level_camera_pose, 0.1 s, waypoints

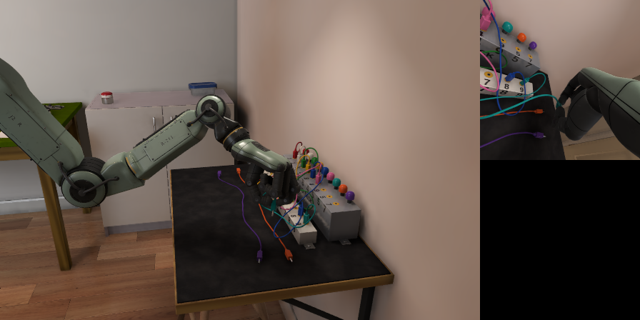R 80 414 730, 9 95 -31, 90 -21 -38, 0, tips 22 42 128, 25 68 131, 8 54 75, -14 52 67. Base. Camera 529, 0 38 93, 100 0 0
R520603433509595469590479462000t500500500i500500500m500500500r500500500 B500500500

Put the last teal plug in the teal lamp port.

R522598440517598486584478450001t501508497i502490494r500499500
